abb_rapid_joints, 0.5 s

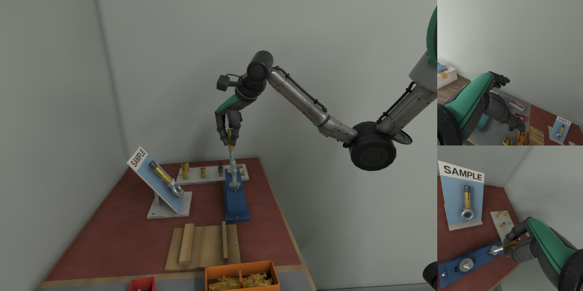R joints 21 20 14 112 -7 -104 33, 468 -443 168, -1 0 -100, 60 -80 -1, 6, tips 15 35 124, 23 53 125, 5 59 125, -10 43 56, -22 42 51. L joints 100 52 -38 131 71 -102 117, 393 118 569, 49 -63 -60, -82 -56 -8, 96, tips 15 12 123, 21 -106 124, 4 -106 125, -13 -107 122, -28 -104 102. Torso joints 308. Base. Camera 532 255 398, -4 -94 -33, -100 7 -7
T_ROB_R: MoveAbsJ [21.5,20.4,14.2,111.9,-6.9,-104.4,32.9], vmax, fine, tool0;
T_ROB_R: g_MoveTo 6.0;
T_ROB_R: Set_thumb [15.0,34.8,124.1];
T_ROB_R: Set_index [23.4,52.5,125.4];
T_ROB_R: Set_middle [5.4,59.1,125.3];
T_ROB_R: Set_ring [-10.3,43.3,55.9];
T_ROB_R: Set_little [-21.8,41.8,51.0];
T_ROB_L: MoveAbsJ [99.7,52.4,-37.6,130.8,70.7,-102.0,116.9], vmax, fine, tool0;
T_ROB_L: g_MoveTo 96.0;
T_ROB_L: Set_thumb [15.0,12.0,123.1];
T_ROB_L: Set_index [21.1,-105.7,124.2];
T_ROB_L: Set_middle [4.0,-106.2,125.3];
T_ROB_L: Set_ring [-12.6,-106.9,121.5];
T_ROB_L: Set_little [-28.1,-104.4,102.2];
Set_torso [307.8];
Set_base [0.0,0.0,0.0];

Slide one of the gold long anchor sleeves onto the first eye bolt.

T_ROB_R: MoveAbsJ [20.9,20.1,14.3,111.7,-7.0,-103.6,33.1], vmax, fine, tool0;
T_ROB_R: g_MoveTo 0.0;
T_ROB_R: Set_thumb [13.8,43.9,121.1];
T_ROB_R: Set_index [23.0,51.1,124.9];
T_ROB_R: Set_middle [5.3,51.4,121.7];
T_ROB_R: Set_ring [-10.8,43.6,55.3];
T_ROB_R: Set_little [-21.4,41.7,50.9];
Set_base [0.1,-0.1,0.0];
